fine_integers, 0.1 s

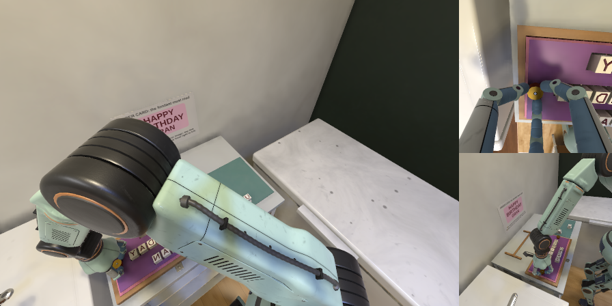R 364 371 867, 1 0 -100, -43 -90 -1, 25, tips 0 -20 146, 20 6 146, -16 12 145. Base. Camera 37 165 1544, 56 -39 -73, -57 -82 0
36444,37115,86733,-30607,6939,-141,2466,0,-2050,14605,1979,630,14556,-1554,1214,14516,0,0,0

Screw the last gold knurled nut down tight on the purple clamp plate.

36447,37117,87333,-30518,7246,-175,2997,0,-2179,14474,2180,914,14544,-1975,1301,14513,6,2,-1
